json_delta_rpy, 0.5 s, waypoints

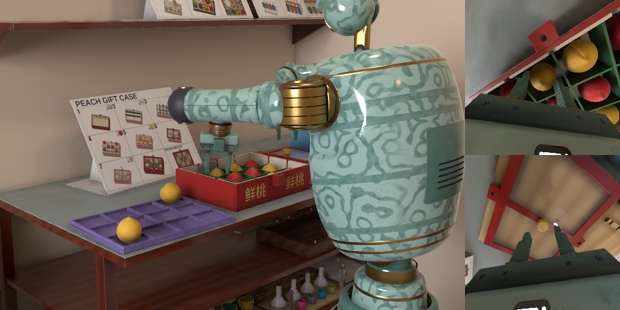R 626 -332 98, 0 0 -100, -71 -70 0, 46. L 563 60 51, 9 0 -100, -69 -72 -6, 49. Base. Camera -762 1310 523, 69 -69 -22, -70 -71 0

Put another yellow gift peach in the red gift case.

{"right": {"position": {"x": 0.1, "y": 0.2, "z": 0.1}}, "left": {"position": {"x": 0.4, "y": 0.6, "z": -0.6}, "rotation": {"roll": 0.0, "pitch": 0.1, "yaw": 0.0}, "grip": 0.58}, "base": {"forward": -0.1, "left": 0.0, "turn_left": 0.0}}
